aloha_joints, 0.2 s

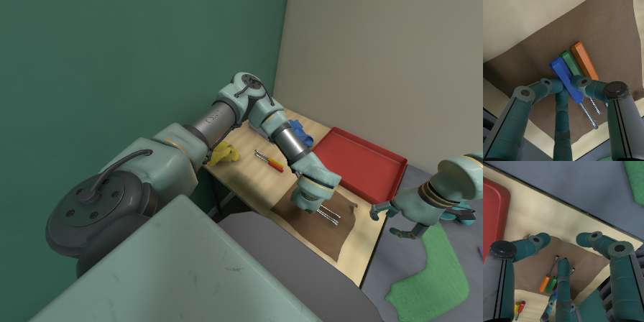R joints 99 36 -111 104 -112 87 50, 492 -177 105, 0 0 -100, -99 16 0, 40, tips 0 -28 147, 24 14 147, -24 14 146. L joints 90 18 -113 122 -146 90 82, 424 39 45, 29 -1 -96, 96 -4 29, 8, tips 0 19 146, 6 -6 146, -6 -6 147. Torso joints 360. Base. Camera 86 48 589, 49 41 -77, 64 -77 0
[1.567, 0.309, -1.970, 2.127, -2.556, 1.570, 1.439, 0.06, 0.000, 0.019, 0.146, 0.006, -0.006, 0.146, -0.006, -0.006, 0.147, 1.736, 0.621, -1.945, 1.809, -1.949, 1.510, 0.872, 0.28, 0.000, -0.028, 0.147, 0.024, 0.014, 0.147, -0.024, 0.014, 0.146, 0.360, 0.000, 0.000, 0.000]

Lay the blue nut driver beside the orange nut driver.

[1.560, 0.296, -1.967, 2.117, -2.560, 1.571, 1.443, 0.00, 0.000, 0.013, 0.144, 0.000, 0.000, 0.142, 0.001, 0.000, 0.143, 1.736, 0.621, -1.945, 1.809, -1.949, 1.510, 0.872, 0.28, 0.000, -0.028, 0.147, 0.024, 0.014, 0.147, -0.024, 0.014, 0.147, 0.360, 0.000, 0.000, 0.000]
